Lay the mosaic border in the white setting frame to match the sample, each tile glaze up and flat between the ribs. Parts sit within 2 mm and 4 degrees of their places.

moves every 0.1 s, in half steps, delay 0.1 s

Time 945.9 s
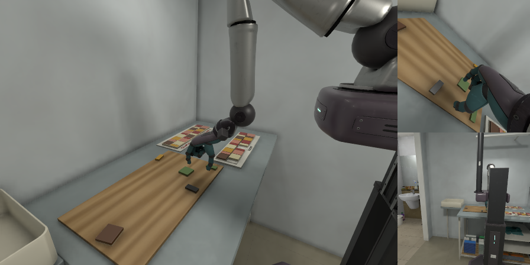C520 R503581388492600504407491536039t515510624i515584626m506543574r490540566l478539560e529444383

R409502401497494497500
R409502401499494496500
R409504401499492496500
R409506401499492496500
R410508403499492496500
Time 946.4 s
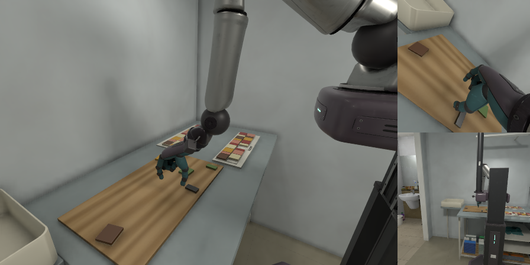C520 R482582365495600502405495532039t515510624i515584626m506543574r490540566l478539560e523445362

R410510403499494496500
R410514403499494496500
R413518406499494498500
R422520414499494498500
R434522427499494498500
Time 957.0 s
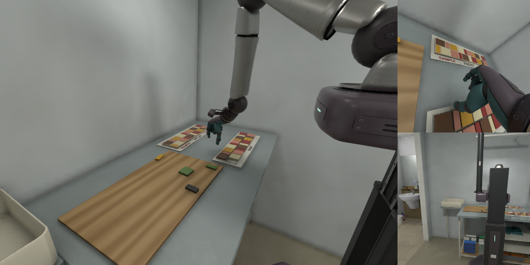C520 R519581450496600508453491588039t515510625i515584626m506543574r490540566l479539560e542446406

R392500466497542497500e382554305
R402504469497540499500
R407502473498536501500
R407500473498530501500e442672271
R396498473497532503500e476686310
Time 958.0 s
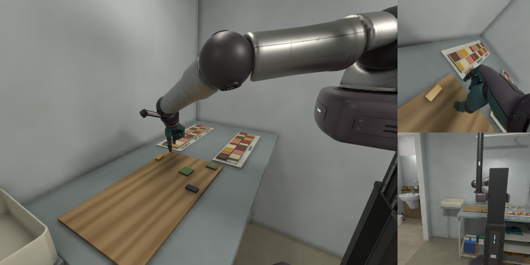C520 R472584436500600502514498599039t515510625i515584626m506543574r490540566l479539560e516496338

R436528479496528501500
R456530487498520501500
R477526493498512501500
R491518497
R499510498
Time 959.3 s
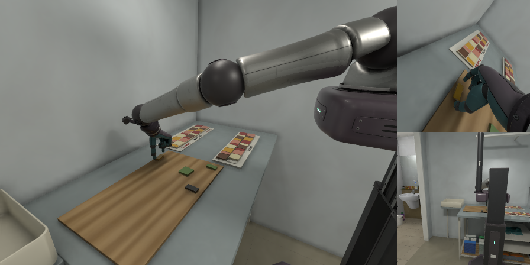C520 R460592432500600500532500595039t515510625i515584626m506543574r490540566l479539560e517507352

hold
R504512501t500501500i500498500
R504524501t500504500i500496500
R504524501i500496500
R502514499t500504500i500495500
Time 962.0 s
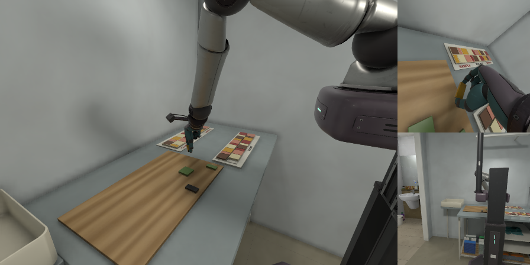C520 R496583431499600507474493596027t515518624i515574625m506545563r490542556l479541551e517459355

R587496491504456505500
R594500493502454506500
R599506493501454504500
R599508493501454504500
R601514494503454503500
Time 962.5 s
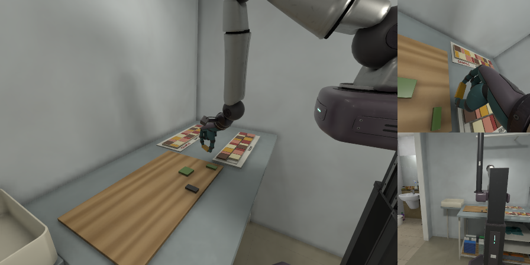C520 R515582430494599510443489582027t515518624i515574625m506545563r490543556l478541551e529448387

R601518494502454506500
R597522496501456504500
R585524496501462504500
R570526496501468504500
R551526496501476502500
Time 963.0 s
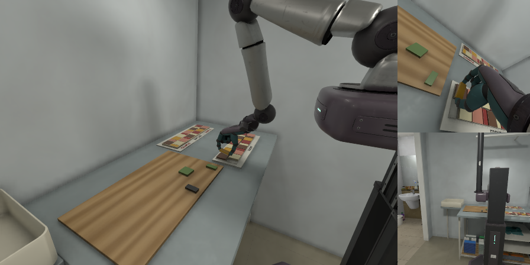C520 R536585428488599509419485557027t515518624i515574625m506545563r490543556l478541551e537456406

R535524499501484502500
R521520500
R511516501500496500500
hold
hold
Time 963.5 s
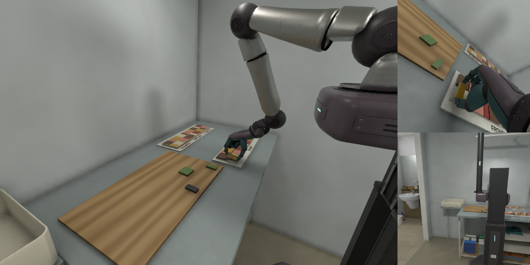C520 R543591428486599508413484547027t515518624i515574625m506545563r490543556l478541551e540465413

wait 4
R501500497
hold
hold
hold
R501504497
R501510496
R501512496
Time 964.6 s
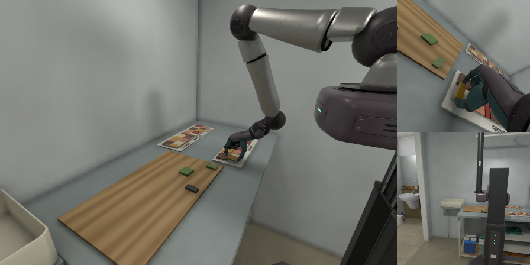C520 R543592428486599508413484547027t515518624i515574625m506545563r490543556l478541551e540465413

R501510497501502502500
hold
R502502499
hold
hold
hold
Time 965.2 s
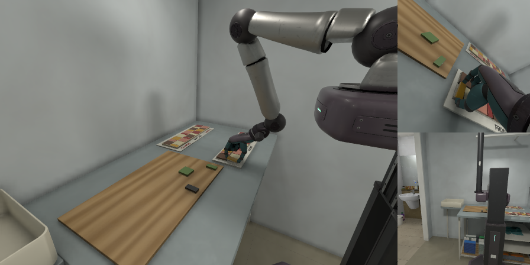C520 R543593427486599508414484548027t515518624i515574625m506545563r490543556l478541551e540468414

R502502499t501506499i501494499
Rt500499500i500499500
R502502499t500498500i500502500
Rt500496500i500504500
Rt500492500i500510500m500499503r500499502l500499501
R502496499t500494500i500510500m500499506r500496504l500499504
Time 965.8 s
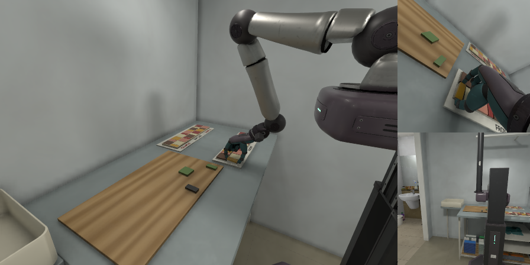C520 R543594427486599508414484548032t515514624i515577625m506545563r490543556l478541551e540468414

R502484499i500506500r500499505l500499503
R503470501500498500500t500499500i500501500m500500506r500499503l501499505
R506446511501492502500m500500505r500501504l500500503e508452493
R510424524502484506500m500499505l500500503e518434496
R516406543503476510500t500501500r500501503l500500502e530426501
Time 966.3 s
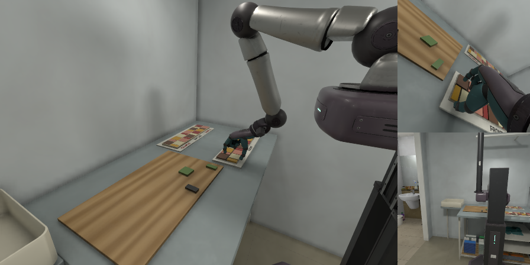C520 R543588429485599508412483545040t515509624i515584626m506544572r490541562l478540557e540464413

R520398556504470511500r500500502
R526396567504468511500
R527398571504466511500r500499501l501500501
R528400573504466511500r500499501
R526402574502466512500l501499501
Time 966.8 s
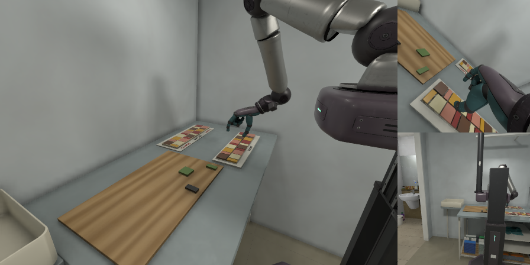C520 R547565442475597506406474523039t515510624i515584626m506543574r490541565l479540559e549448414

R525408570502468512500r500499501
R524418562499472511500e534482514
R520436550501478508500
R514452537500484506500
R510468524
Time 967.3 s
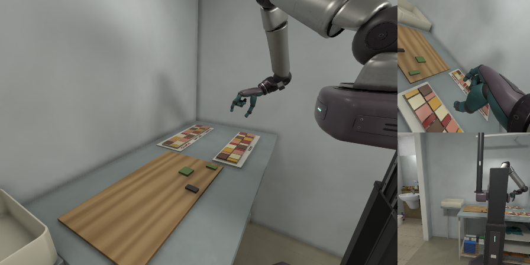C520 R552547456467594501406467502039t515510624i515584626m506543574r490540566l479539560e558441417

R506480513
hold
R500496500
hold
hold
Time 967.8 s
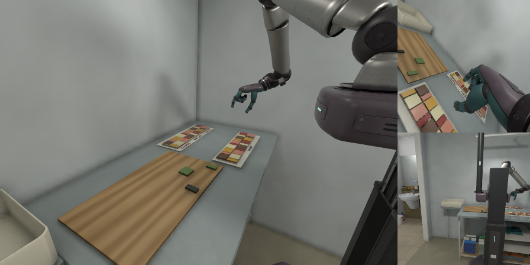C520 R553543459466594500406466500039t515510624i515584626m506543574r490540566l479539560e560440417

hold
hold
hold
hold
hold
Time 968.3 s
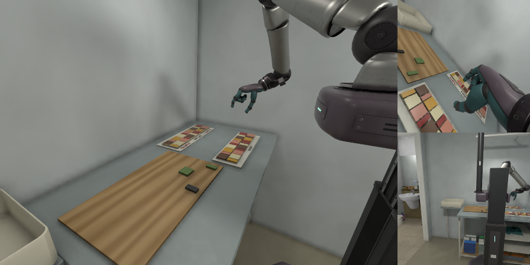C520 R553543459466594500406466500039t515510624i515584626m506543574r490540566l479539560e560440417

hold
hold
hold
hold
hold
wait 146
done
